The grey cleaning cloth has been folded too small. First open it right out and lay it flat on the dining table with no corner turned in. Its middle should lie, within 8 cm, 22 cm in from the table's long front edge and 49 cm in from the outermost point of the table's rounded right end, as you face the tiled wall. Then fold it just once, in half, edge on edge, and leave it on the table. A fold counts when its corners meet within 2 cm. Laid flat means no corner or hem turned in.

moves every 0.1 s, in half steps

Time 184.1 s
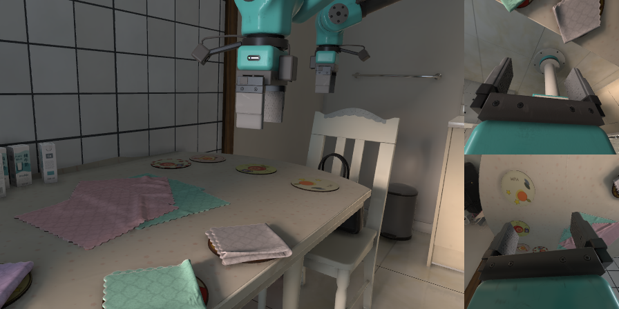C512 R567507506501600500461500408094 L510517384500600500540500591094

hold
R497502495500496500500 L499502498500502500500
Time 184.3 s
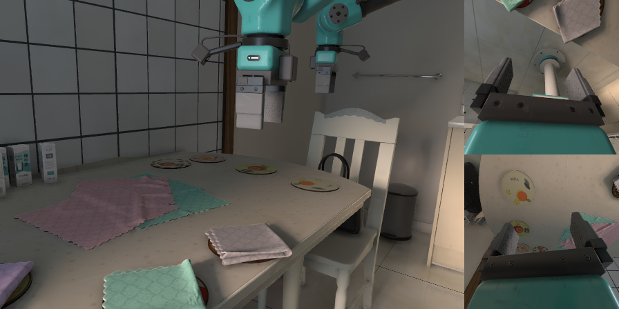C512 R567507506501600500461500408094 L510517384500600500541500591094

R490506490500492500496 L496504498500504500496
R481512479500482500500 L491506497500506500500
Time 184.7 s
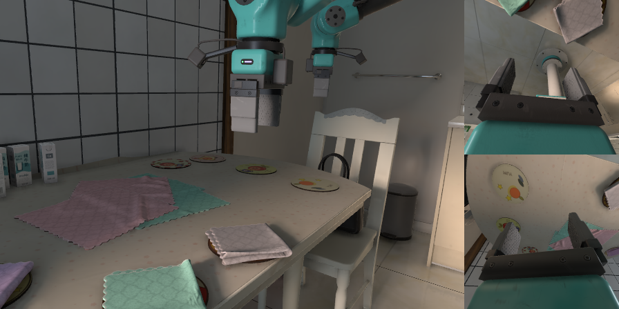C512 R562510500501600500476500403086 L508518383500600500546500589086

R461524457501464502497 L483514492500514500497
R461524457500464500500 L483514492500514500500
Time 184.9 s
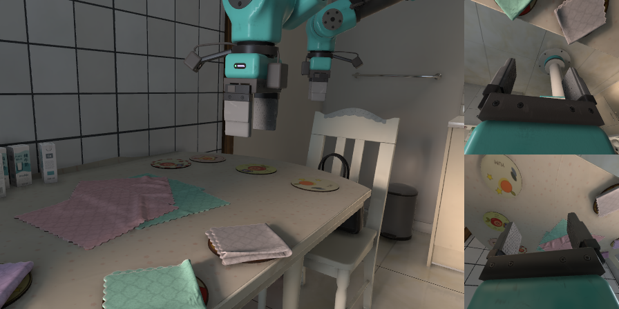C512 R558513496500600501490501400083 L506520382500600500551500586083

R460526455500464500496 L483516492500514500496
R460526455499464503500 L483514492500514500500
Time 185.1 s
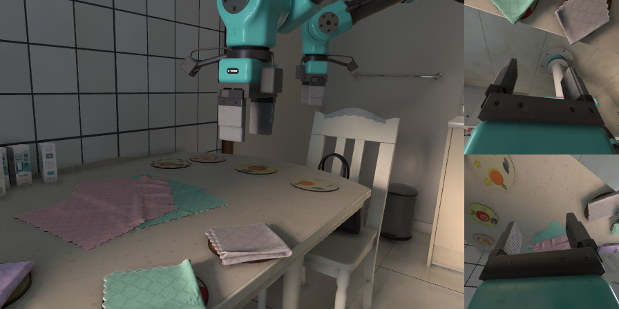C512 R554516491500600500504500400079 L504522381500600500555500583079

R460526455499462503497 L483514492500514500497
R460524455500462500500 L484514491500514500500
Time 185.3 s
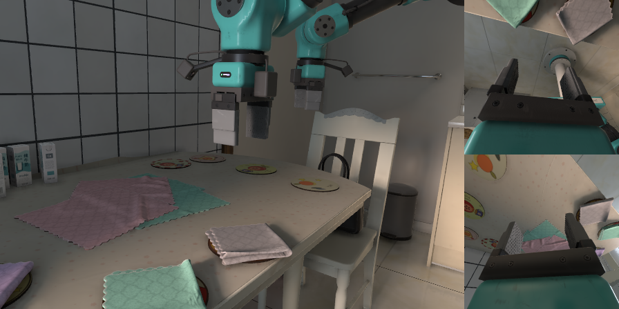C512 R549518486499600500518500402076 L503523380500600500560500580076

R461524457500462500496 L484516491500514500496
R462526456500462500500 L483514492500514500500
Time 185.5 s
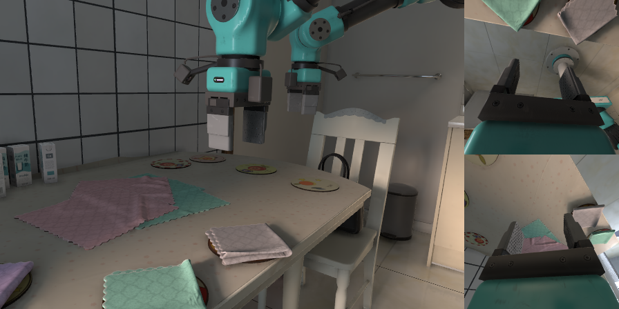C512 R545521481499600500532500405072 L501525379500600500564500577072

R461526457501464502497 L482514491500516500497
R461526457499464503500 L483514492500514500500
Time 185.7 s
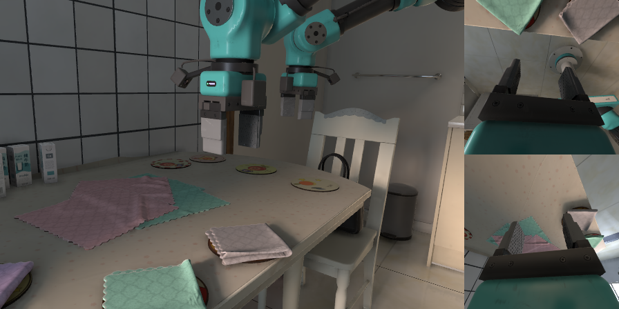C512 R541524476499600500545501411069 L499526378500600500568500573069

R460526455498462501496 L483516492500514500496
R460528455500462500500 L483514492500514500500
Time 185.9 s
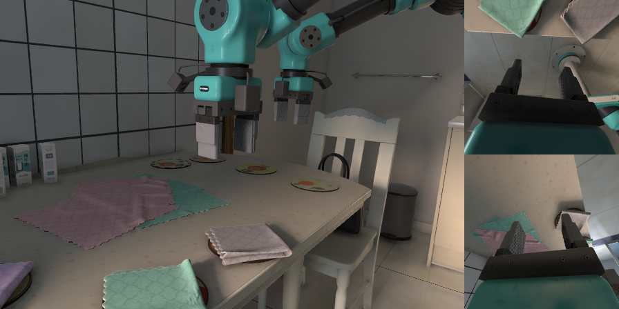C512 R538526473499600500554500416065 L497528378500600500571500570065

R460532455501462502497 L482514491500514500497
R460536455501464502500 L483514492500514500500
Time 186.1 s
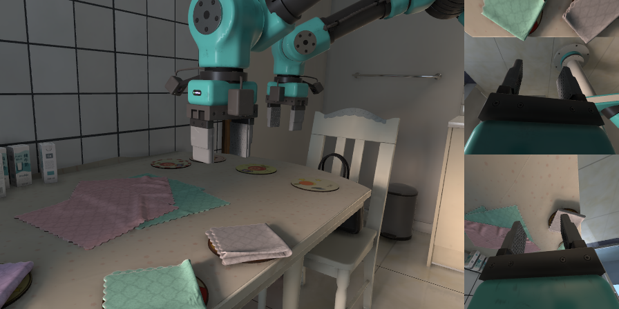C512 R532530467498600500569501427062 L495529377501600500576500565062

R461540457501464502497 L483514492500514500497
R461542454501462502500 L483514492501514502500
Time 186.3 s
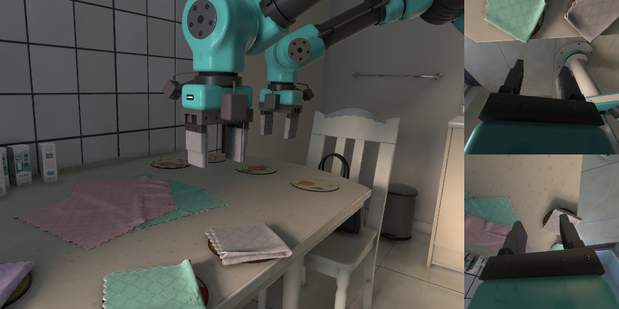C512 R528535462498600500578501437059 L493531376501600500579500561059

R461542457501462502496 L483516492501514502496
R461542457500464500500 L482516491500516500500
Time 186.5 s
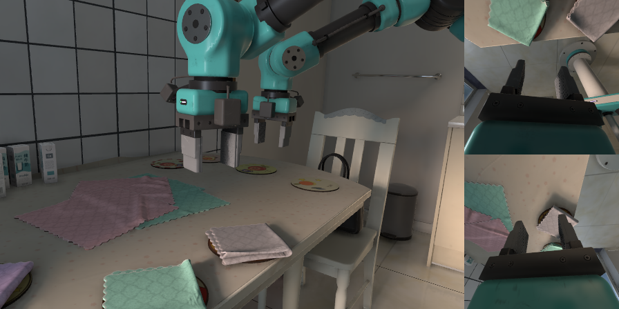C512 R523540457498600500586502449055 L491533375500600500582500557055

R461542457500464500497 L483514492500516500497
R460542455501462502500 L484514491500514500500
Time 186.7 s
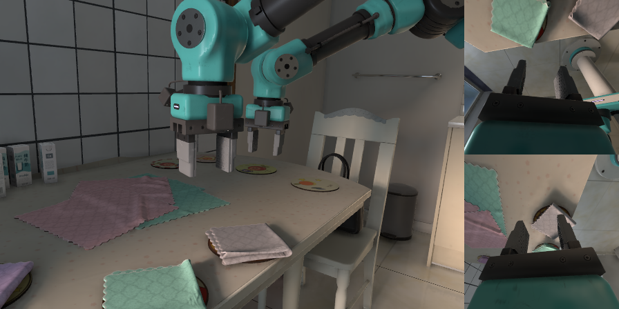C512 R519544452498600500592501462052 L489534374500600501586500552052

R460542455501462502496 L483514492500514500496
R460542455501464502500 L483516492500514500500
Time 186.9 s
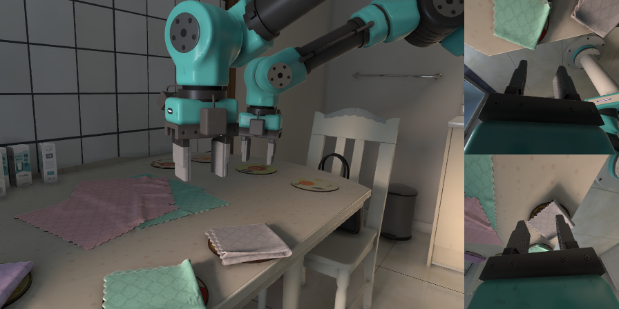C512 R515549447498600500597502476048 L487536373500600500588499547048

R460542455501464502497 L483514492498514501497
R461540457501462502500 L482512491498514501500
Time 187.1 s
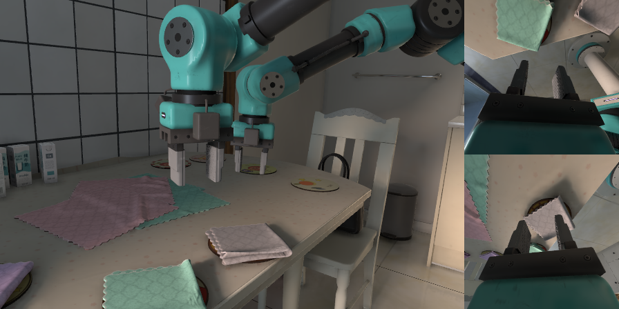C512 R511552443498600500599502486045 L486537373500600500590500544045

R461542457501462502497 L483514492500514500497
R463544457501466502500 L484516491500514500500
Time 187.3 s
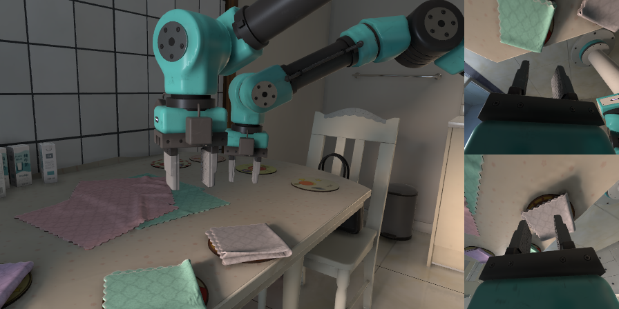C512 R506558438497600500600503504042 L484539372500600500593500537042

R463544457500470500500 L484514491500512500500
R467544462500476500500 L485512493500512500500
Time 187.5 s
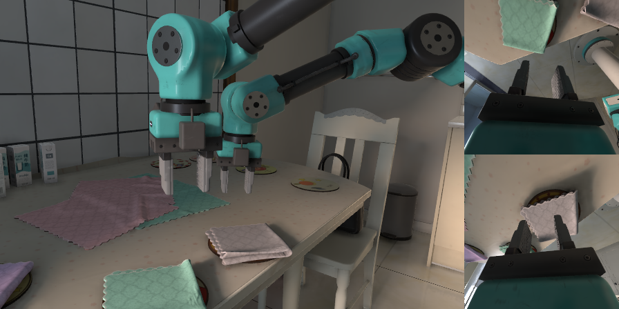C512 R502563433498600499599502514042 L482540371500600500594500533042

R469548465501484502500 L487512495500512500500
R471550469501488502500 L488510496500510500500
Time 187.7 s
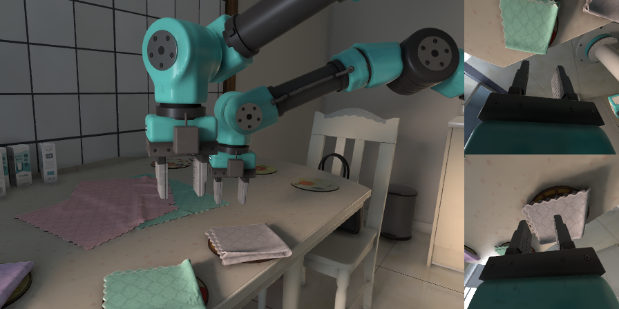C512 R499568429497600500598503520042 L480542370500600500596500529042

R474550472498492501500 L488508493500508500500
R480540477498494501500 L492508496500508500500
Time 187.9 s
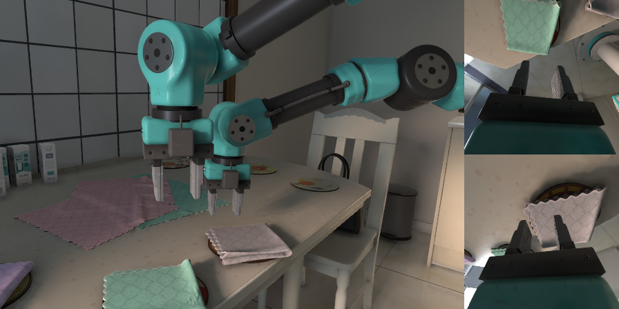C512 R496573427497600499597503522042 L479542369500600500597500526042

R487528485 L493506497
R492512491 L496502498500502500500
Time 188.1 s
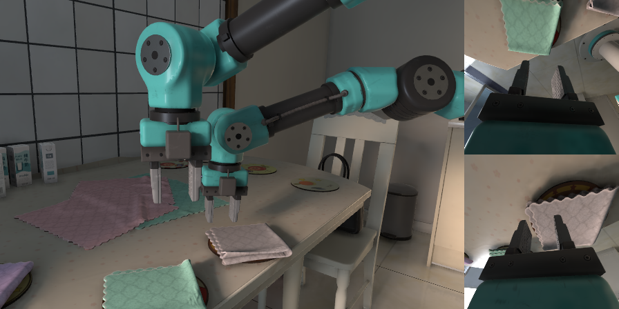C512 R495575425497600499597503524042 L479543369500600500597500524042

hold
R500500500 L500500500
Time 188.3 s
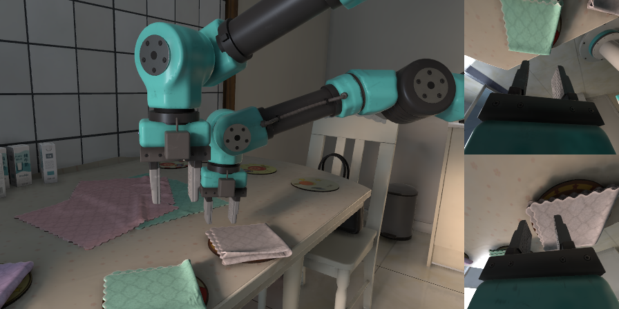C512 R494576425497600499597503523042 L479543369500600500597500524042

hold
R500500500
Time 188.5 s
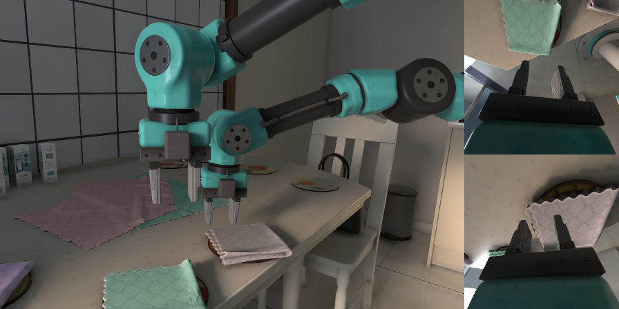C512 R495576425497600499597503523042 L479543369500600500597500524042

R497500499502498499500
R497504499
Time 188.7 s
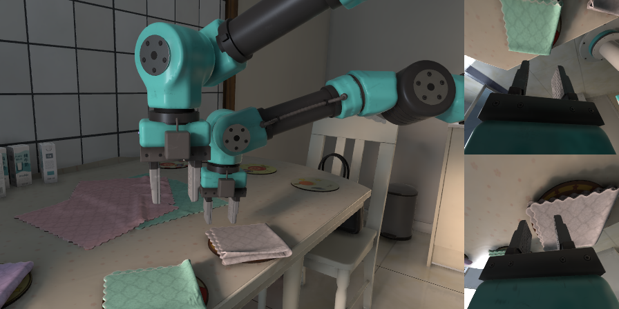C512 R494576425497600499597503524042 L479543369500600500597500524042

R497508499502500496500
R498508501501500494500
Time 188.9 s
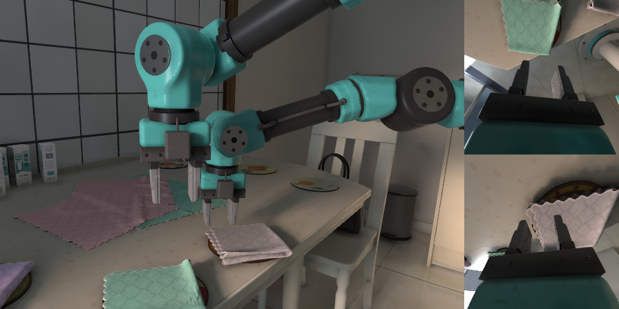C512 R494577425499600500597501524042 L479543369500600500597500524042

R497508499
R498506501
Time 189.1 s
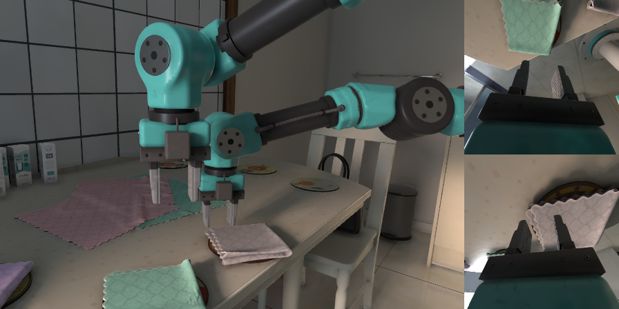C512 R494577425500600500597500524042 L479543369500600500597500524042

R500508500
R500506500
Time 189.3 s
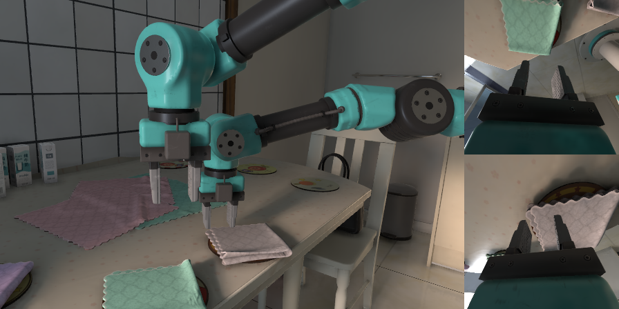C512 R494578425500600500597500524042 L479543369500600500597500524042

R500508500
R500506500
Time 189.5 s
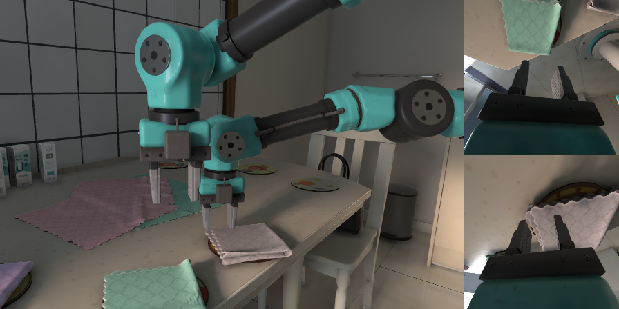C512 R494579425500600500597500524042 L479543369500600500597500524042

R500506500
R500506500
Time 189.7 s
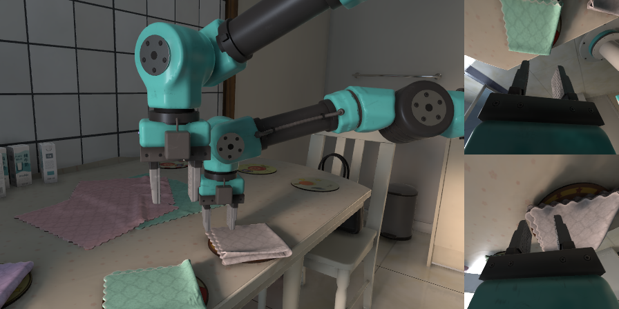C512 R494579425500600500597500524042 L479543369500600500597500524042

R500508500
R500508500
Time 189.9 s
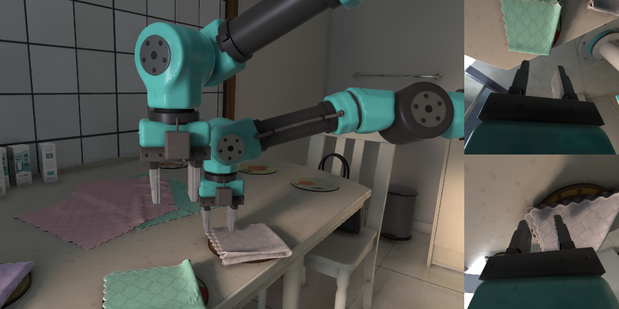C512 R494580425500600500597500524042 L479543369500600500597500524042

R500508500
R500506500
